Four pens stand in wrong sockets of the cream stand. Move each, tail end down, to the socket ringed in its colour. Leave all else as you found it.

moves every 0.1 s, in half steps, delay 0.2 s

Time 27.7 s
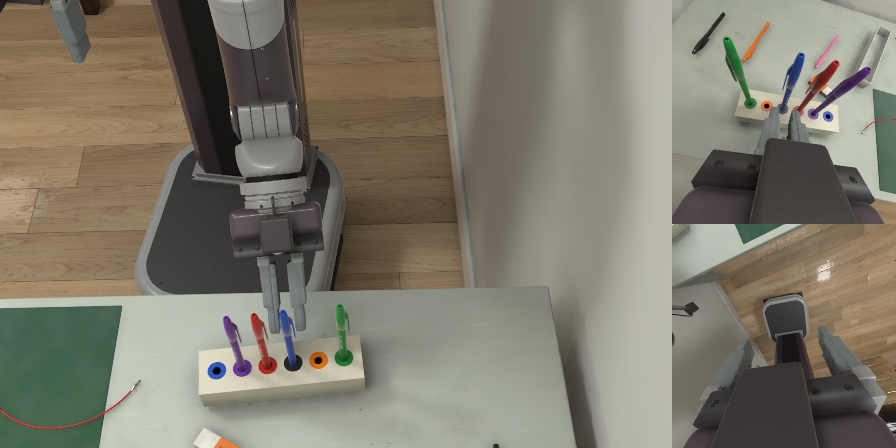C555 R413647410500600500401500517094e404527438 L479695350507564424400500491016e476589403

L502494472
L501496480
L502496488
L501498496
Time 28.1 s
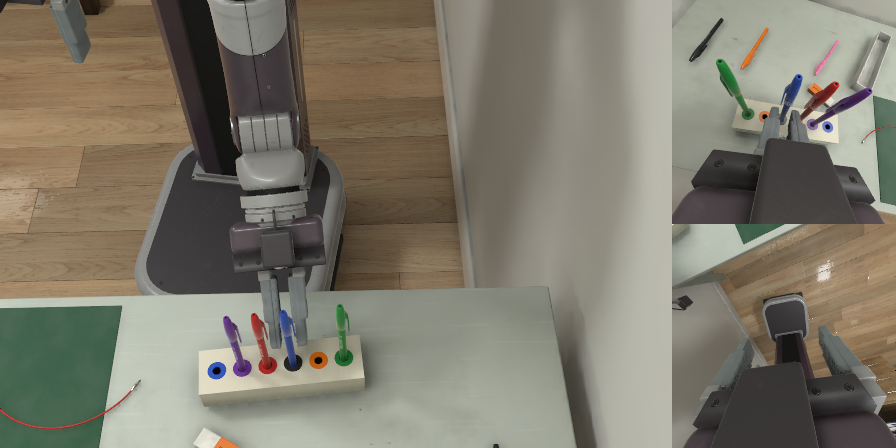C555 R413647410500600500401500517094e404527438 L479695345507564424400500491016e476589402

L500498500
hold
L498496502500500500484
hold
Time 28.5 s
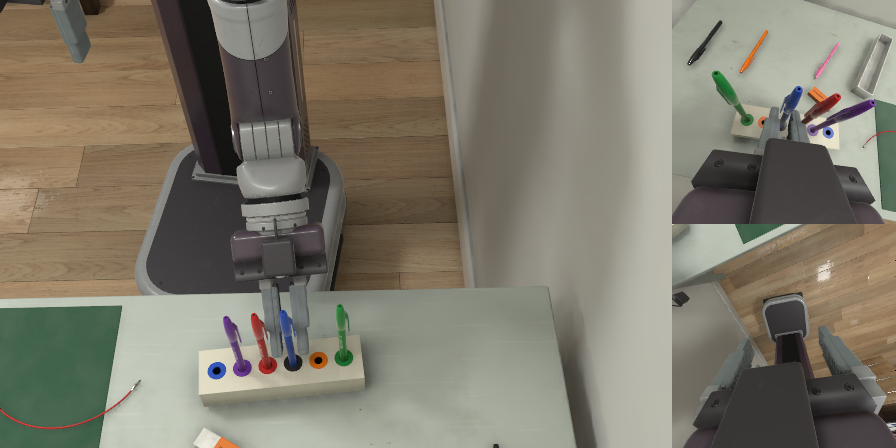C555 R413647410500600500401500517094e404527438 L480695343507564424400500491016e477589402

L500498502
hold
L500498502
hold
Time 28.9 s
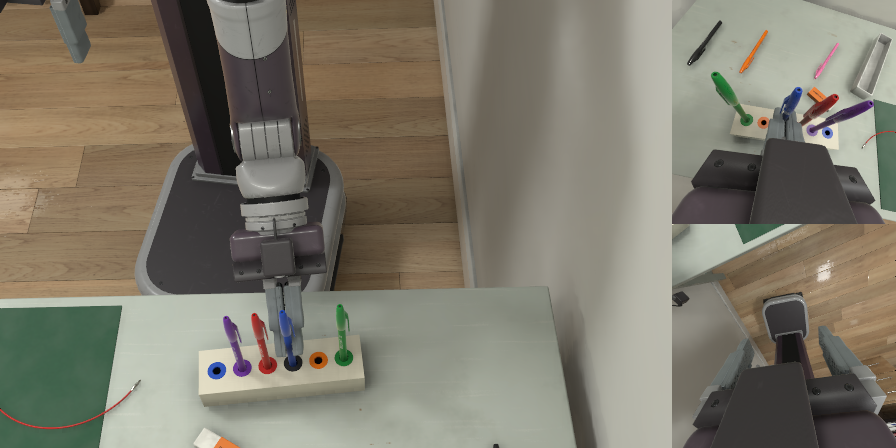C555 R413647410500600500401500517094e404527438 L480694343507564424400500491006e476589402

hold
L500490502
L500482502
L498470502
L498464502
L500462502
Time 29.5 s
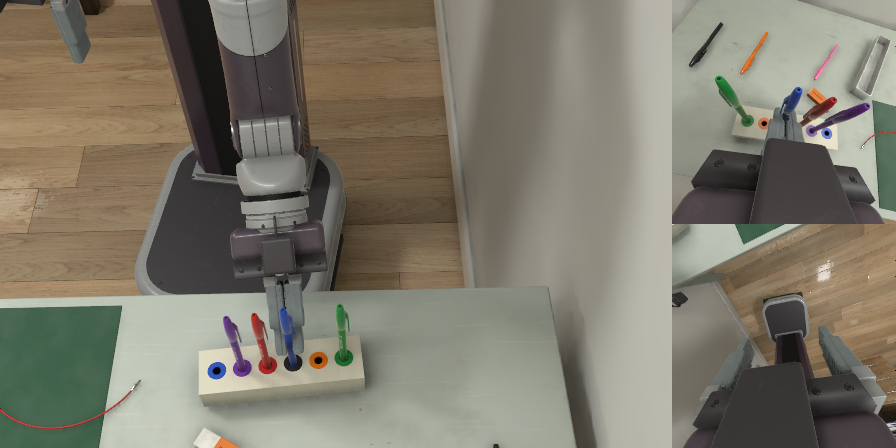C555 R413647410500600500401500517094e404527438 L480693343507564424400500491006e477588402

L499466504
L498474514
L496482528
L493488535
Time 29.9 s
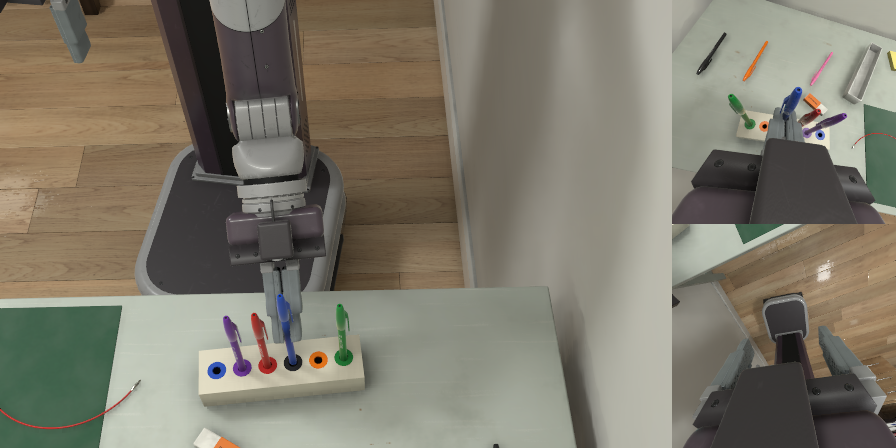C555 R413647410500600500401500517094e404527438 L480686343507564424400500491006e477581402

L485494534
L454496523
L424498509
L408498494
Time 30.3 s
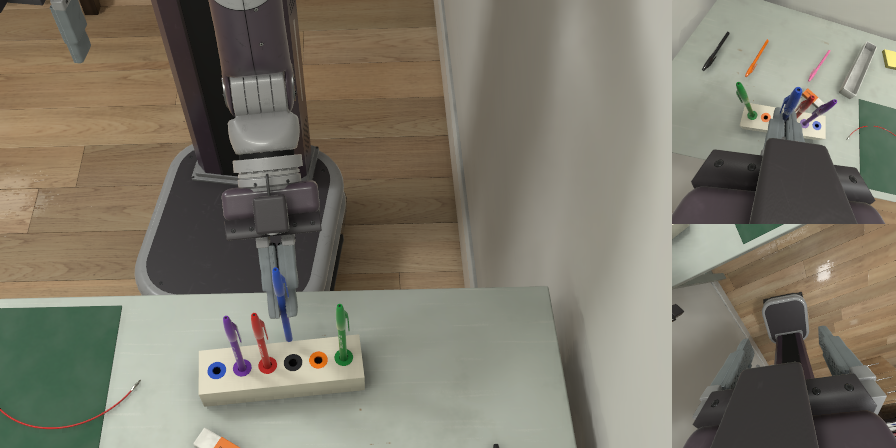C555 R413647410500600500401500517094e404527438 L478684349507564424400500491006e475578404

L411498485
L443500473
L477500462
L499502465
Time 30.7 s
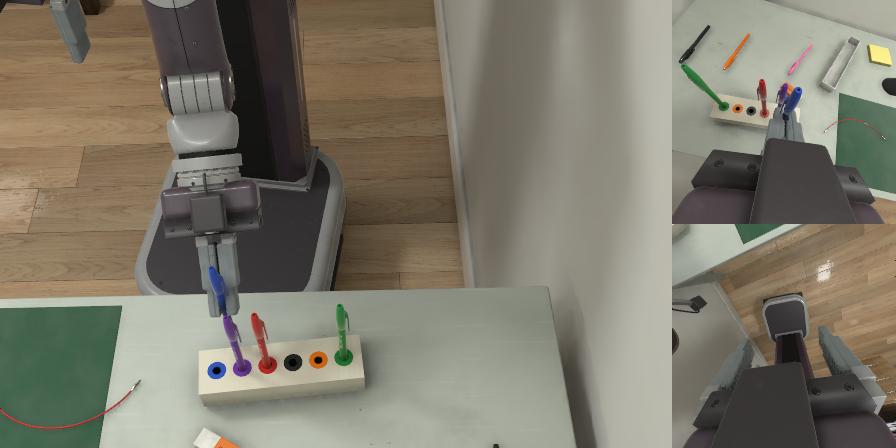C555 R413647410500600500401500517094e404527438 L461684349507564424400500491006e461578406

L504502476
L502502490
L498500498
hold
